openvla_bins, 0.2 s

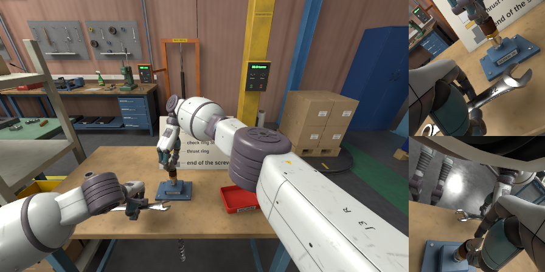R -143 123 697, -1 89 47, -43 41 -80, 14, tips 23 35 152, 23 82 154, 9 55 83. L -256 284 624, -5 87 48, 6 49 -87, 6, tips 25 -39 133, 26 -77 135, 9 -55 79. Base. Camera 594, 0 -88 -47

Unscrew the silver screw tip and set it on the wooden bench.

128 127 128 128 166 147 33 127 127 129 127 129 129 128 128 129 128 128 128 128 128 128 0 127 128 128 128 128 128 128 128 128 128 128 128
